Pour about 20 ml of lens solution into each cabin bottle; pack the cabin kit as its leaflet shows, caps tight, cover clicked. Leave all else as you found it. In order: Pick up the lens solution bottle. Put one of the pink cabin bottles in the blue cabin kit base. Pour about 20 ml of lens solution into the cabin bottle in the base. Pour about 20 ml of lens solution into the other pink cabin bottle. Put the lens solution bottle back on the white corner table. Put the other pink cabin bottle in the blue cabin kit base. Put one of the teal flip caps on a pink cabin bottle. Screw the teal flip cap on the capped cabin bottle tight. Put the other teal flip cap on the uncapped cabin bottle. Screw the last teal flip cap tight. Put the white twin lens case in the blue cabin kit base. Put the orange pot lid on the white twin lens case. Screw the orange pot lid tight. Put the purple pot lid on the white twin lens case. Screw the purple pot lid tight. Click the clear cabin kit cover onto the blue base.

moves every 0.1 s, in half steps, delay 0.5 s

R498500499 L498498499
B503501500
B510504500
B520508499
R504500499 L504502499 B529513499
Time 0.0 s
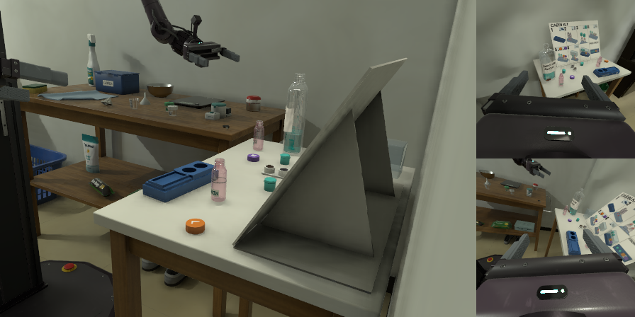C518 R420524403559524577579467449110e323464376 L488518533564518425423510437110e405435583

B537516499
B544519499
B549521498
B552522498
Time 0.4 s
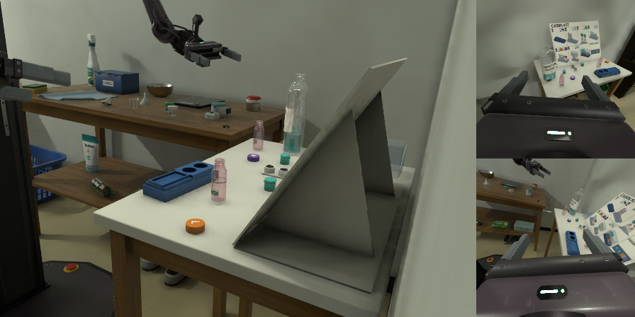C518 R422524403559524577579467449110e325464376 L490517532564518425423511437110e407435582

B554522498
B553522499
B550521499
B546519498
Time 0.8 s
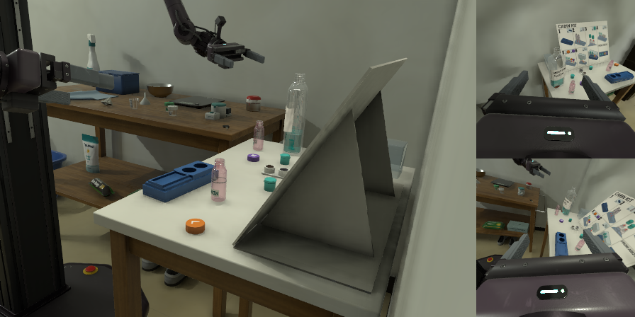C518 R445524400560524577579467448110e348464373 L513518529564518425423510437110e431435579

B541517498
B534514499
B525511500
B515507500
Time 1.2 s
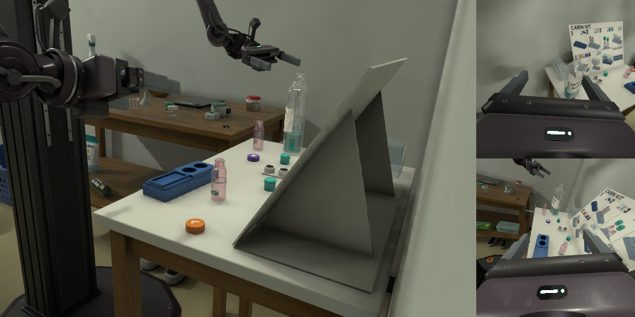C518 R470524396560524576579467448110e373464370 L539518525563518425423510438110e457435576

hold
hold
hold
hold
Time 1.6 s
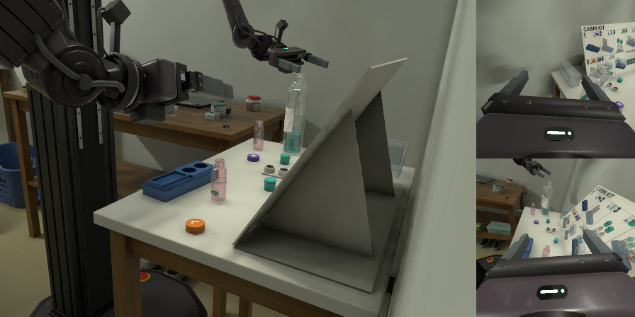C518 R487524393560524576579468448110e389464368 L556518522563518424422510438110e474434573

hold
hold
hold
hold
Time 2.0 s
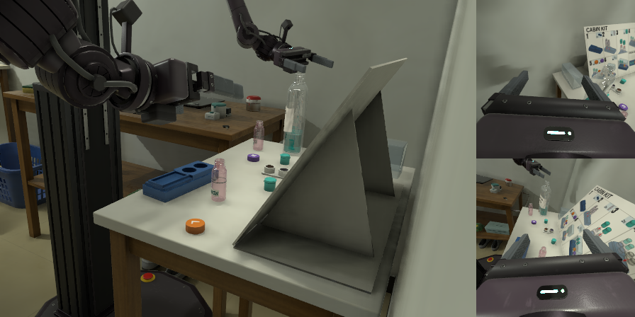C518 R486524394560524576579467448110e390464368 L556517522563518424422510438110e475434573

hold
hold
R493502508488496487460 L480498495500500500495
R492506518476492473460 L462500489500498500500
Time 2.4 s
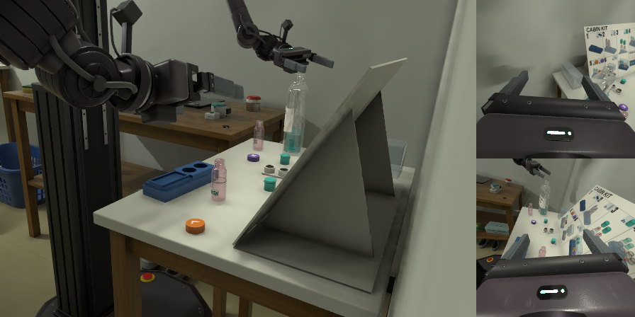C518 R488524393560524576579467448110e390464367 L557518522563518424422510438110e475435573

R486508529464486458460 L441502475500492500500
R479510537453482446500 L427504460499484502500
R478512539448480442500 L430508446498474506500
R481514538448480444460 L438514440496464505500
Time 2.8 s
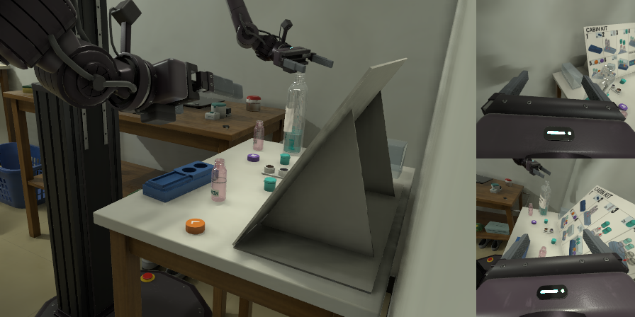C518 R487525394560525576578462450110e389464368 L555518522563518424422510438110e475434573

R485516537448480444463 L443522440496460505500
R484516539448478444500 L443526444496460505500
R484516541448476444500 L439532449496460505500
R486518540448476444500 L439536456495460502500
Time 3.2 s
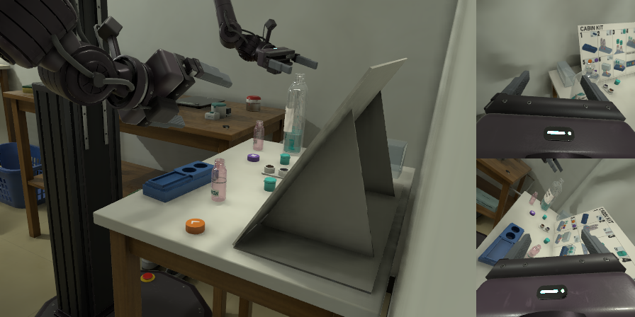C518 R484527402560527575560423479089e384462368 L542519513571520433430508429105e467433574

R488518540448476444500 L452540460495464502500
R488518540448474444500 L470538464496470501500
R491518539449474446500 L498526476497482501500
R494518540449474446500 L519514488497494501500
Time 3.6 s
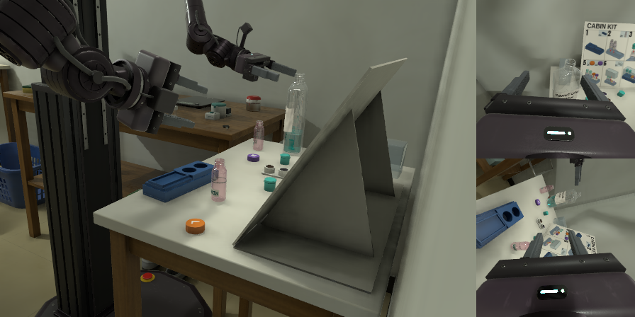C518 R481530410560531573527405517052e381460368 L530524502586521454452504412105e454442568

R496518543447474446500 L518506498
R495518545447472446500
R494518542446472447500 L499500504
R494518540448472448500
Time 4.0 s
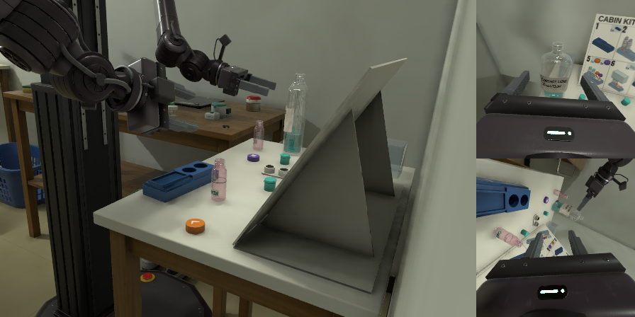C518 R478535419560534572475423558052e380459367 L522533493595521478477501403105e437457548

R494518540449470446500
R498518542447468446500
R500518542448468448500
R500516542447468450500
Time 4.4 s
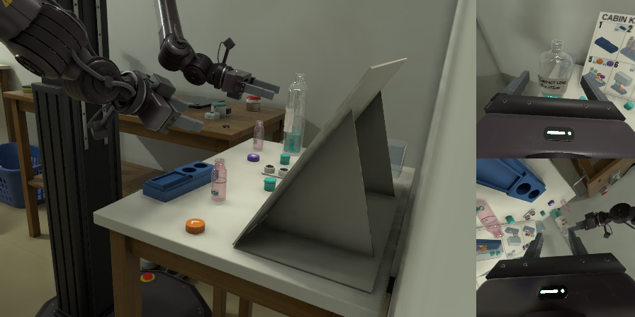C518 R478539428560538570441463571052e381460367 L525534493595521478477500403105e438458548

R502514543447468450500
R503514541448466448500
R505514542448466448500
R506512542447466450500
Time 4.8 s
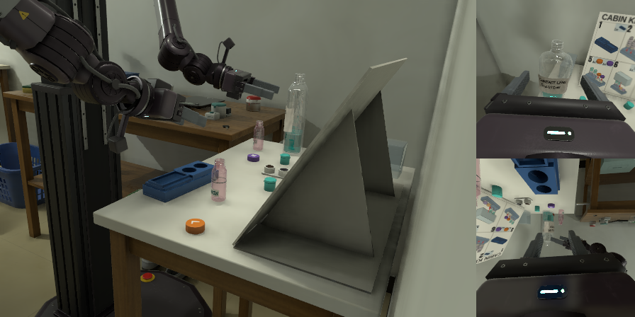C518 R477544438560542568420526555052e384462368 L524534493595521478477500403105e438458548

R508512543447464450500e533512503
R511510542447464450500
R513506541449464453500
R515502541449462453500
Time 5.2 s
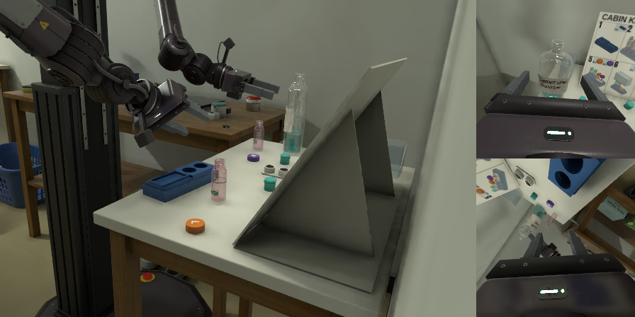C518 R478547446560545567428566520052e388464369 L524534493595521478477500403105e438458548

R518500540449460453500
R521500537449460453500
R524498536449460453500
R526494534449460453500
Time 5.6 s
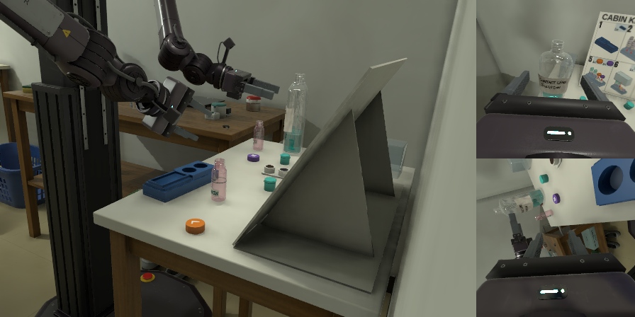C518 R480549456560548564459587472052e394467371 L524534493595521478477500403105e438458548

R529492531451460453500
R530492529450458455500
R533492528450458455500
R537492528451458458500
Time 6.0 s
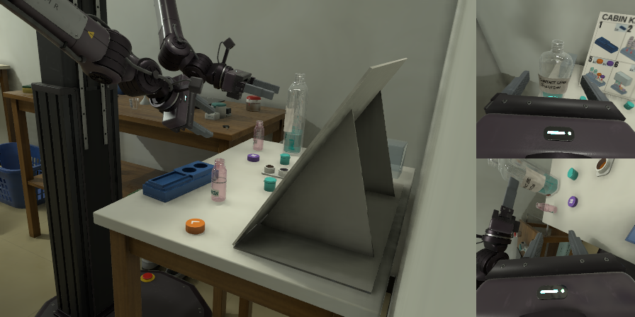C518 R485549464559552562505574433052e403470373 L524534493595521478477500403105e438458548

R546502537461466467500
R555514544474478476500
R544518538488488487500
R526516524
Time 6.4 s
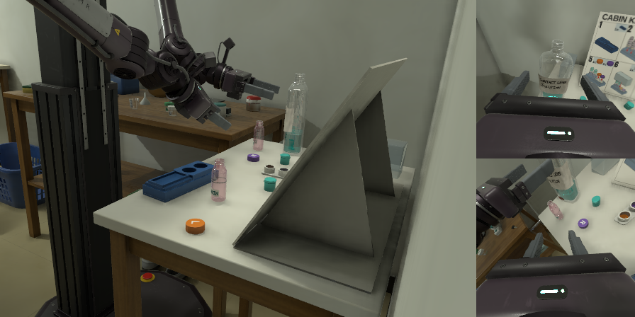C518 R493548472559555559554528421052e418471375 L525534493595521478477500403105e438458548

R511510512
R502504505
hold
hold
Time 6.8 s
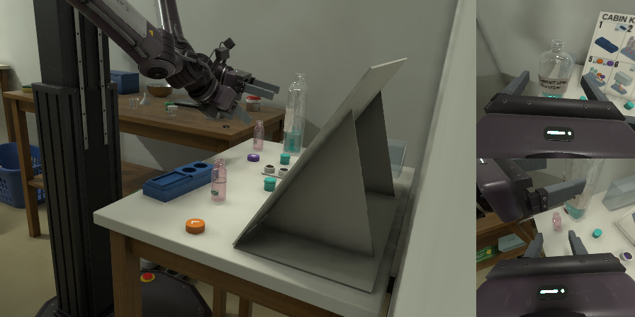C518 R504550480558557558571500429052e431472383 L525534493595521478477500403105e438458548

hold
hold
hold
hold
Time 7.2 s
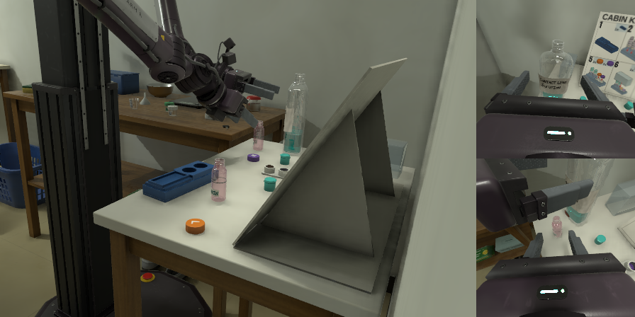C518 R506552482558557558571500430052e432473386 L525534493595521478477500403105e438458548

hold
R494498498 L496496499
hold
L496498499
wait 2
L510502495500498500494
L526506492
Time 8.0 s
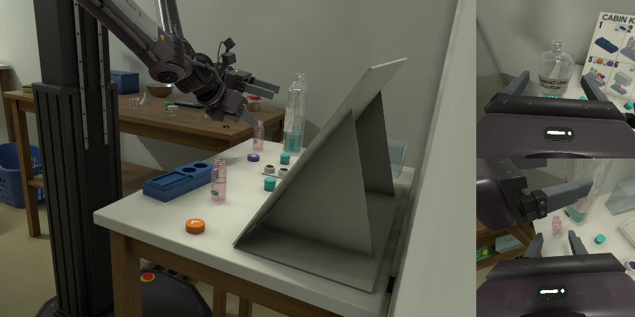C518 R506552482558557558571500429052e432473386 L524534493595521478477500403105e438458548

L532508492
L534508493
L535506491
R500500500500500500494 L535506491
R508508507 L535506491
R518516515 L534506493
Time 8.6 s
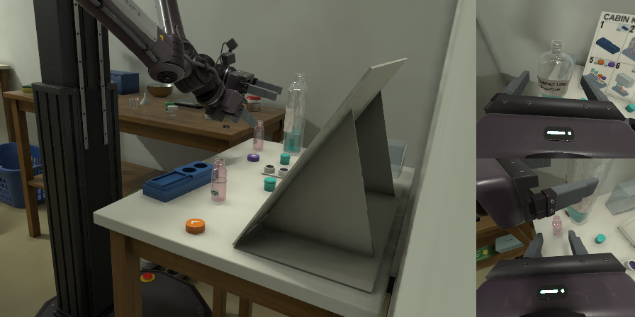C518 R505552482558557558571500429052e432473386 L528535492595521478478500402105e441460546

R523520521 L530506493
R524522523 L523504495500500500460
R524524523 L511500498503500499460
R520522522 L501500498503500499460
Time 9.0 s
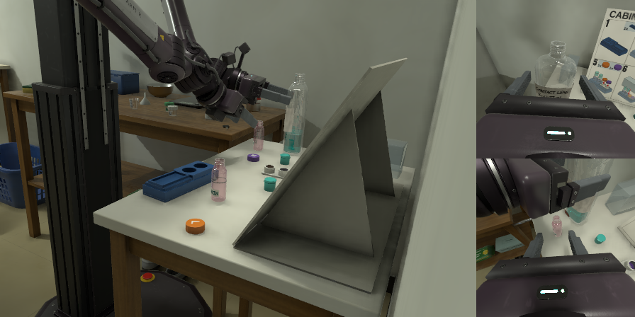C518 R506552482558557558571500430052e433473387 L537536490595521478478500402099e445464544

R516520520 L496498499500500500500
R514516515 L496498499498500499460
R507506509 L496498499500500500490
R499500502499502502500 L498498499500500500490
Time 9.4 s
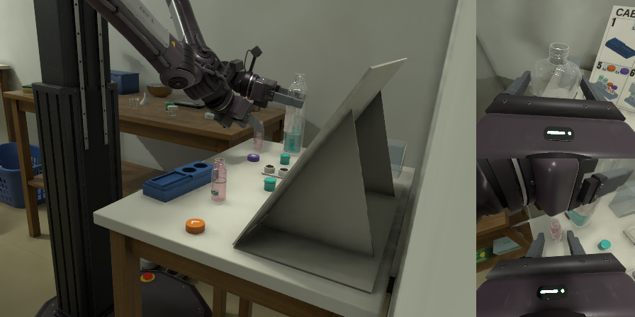C518 R511556486558557558571500429046e436474394 L543538489595521478478500402099e448466543

L498498499500500500490
R496500499500500500460
R498498499501500498460
R498498499500500500460
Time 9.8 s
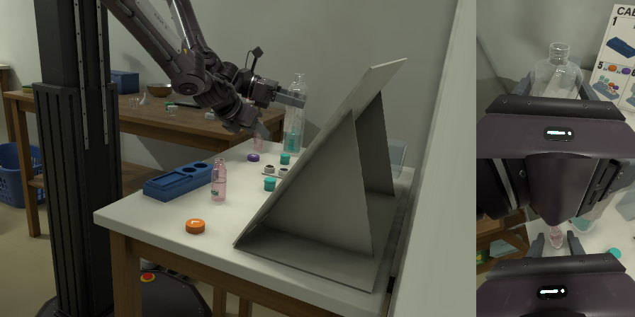C518 R516561491558557558571500430046e440474404 L543538489595521479478500402082e448466543

hold
hold
R498498499501500498463
hold
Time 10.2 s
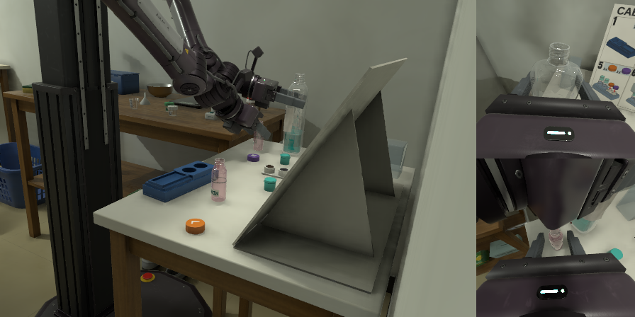C518 R516562491558558558570500429046e440474404 L543538489595521479478500402082e448466543

hold
hold
hold
hold
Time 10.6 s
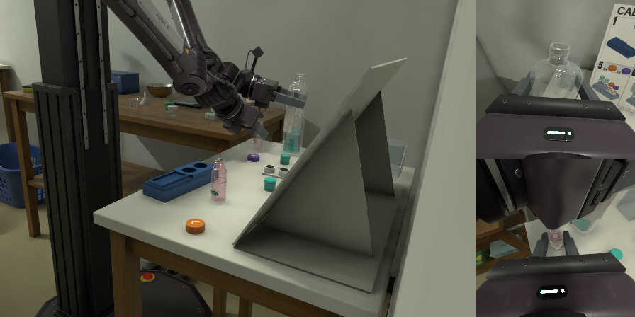C518 R516561491558558558570500429027e440474404 L543538489595521479478500402082e448466543

hold
hold
hold
R489486490 L496476499
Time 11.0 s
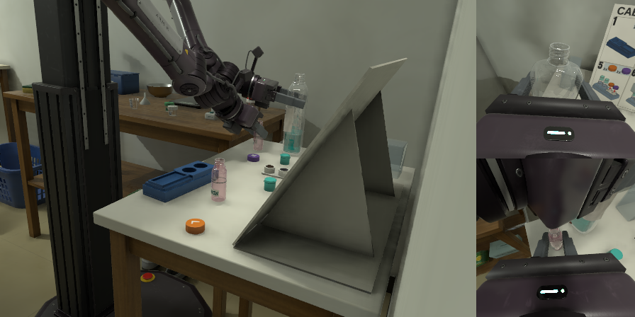C518 R516561491558557558570500429026e440474404 L543538489595521479478500402082e448466543

R477472475 L496452499500502500500
R464464452 L496442494502512507500e500460555
R460460431 L491444489506522515500e517446574
R469462417501496498500 L487452483508528520500
R482468411499492496500 L481466474507532522500
R497470410493482489500 L477480469505534523500
R509468412489470482500 L471490462504534525500
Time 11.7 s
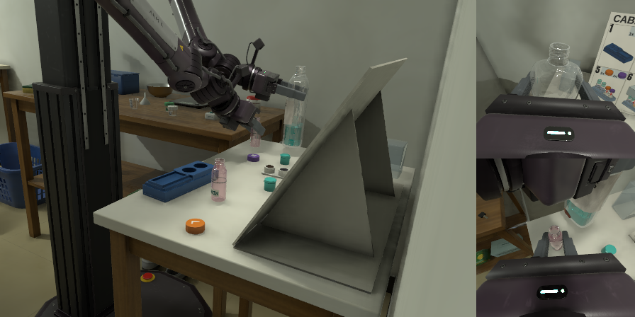C518 R512557486558558557570500429026e436474393 L543530488594524475474500403082e448461550

R519464414486464478500 L467496461502532524500
R527462416484464478500 L465498460502532526500
R539462423484466480500 L463500462501532528500
R548464430481466481500 L462502463499530527500
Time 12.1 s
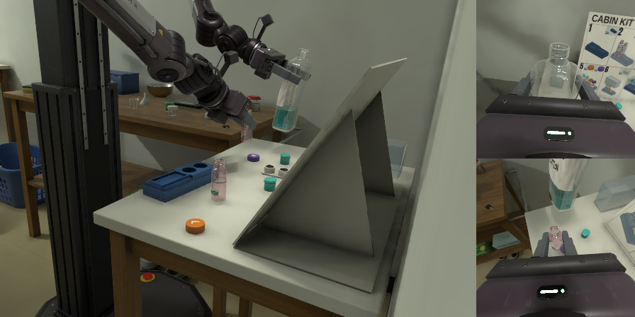C518 R507549466556557560575495434026e432467373 L539523483580541456452499412082e458447566

R557470439481468483500 L462502463497530527500
R559478453482470485500 L462498463497530528500
R547488470485478488500e557460507 L462496463494528530500
R531496483490488492500 L461496465494528530500
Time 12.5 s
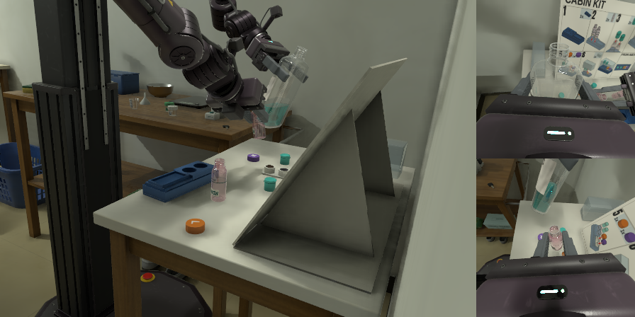C518 R513542450549556567586478455026e436458362 L533523475560554441435490424082e468440571

R513500494495494496500 L459494467493528532500
L459490467491526533500
L459488467491524533500
R498498499 L461486465489522532500
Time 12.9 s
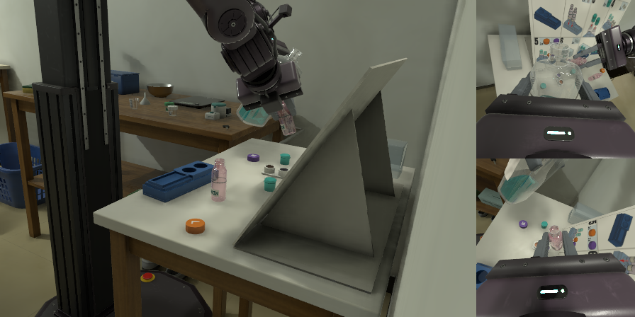C518 R525536438541559569590462480026e446447357 L525523467532563429424472441082e481433573

L463486466489522532500
L462484468486522533500
L463482466486520535500
L463482466486518535500
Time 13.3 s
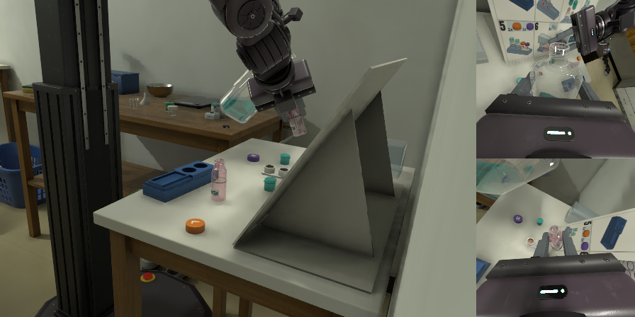C518 R528537437539561569590459485026e451444358 L515522459498562422424448461082e491435570

R496498499 L463482466484516535500
L465484467484516535500
L473494467484514535500
L481502468484512535500
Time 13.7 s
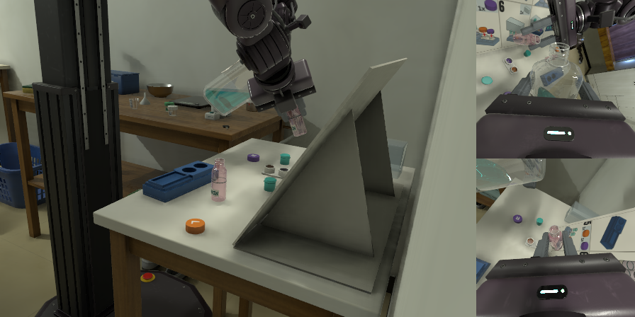C518 R528537437539561569590459485026e452444359 L508520453473552419434429477082e494441565

L493512472484512535500
L503520480484510533500
L509524486490506522500
L510526489495502509500
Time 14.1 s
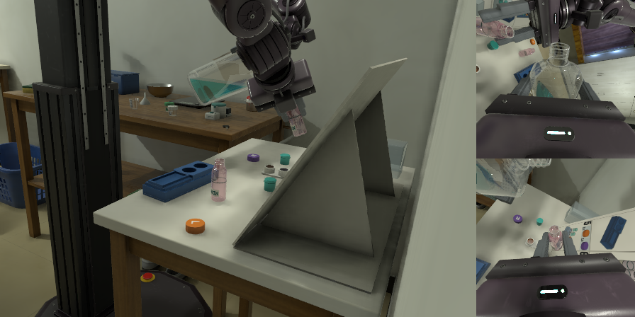C518 R528537437539561569590459485026e451444358 L501517445449528419457410496082e499453553

L506524494499500504500
L505518498
L503510499
L501502498
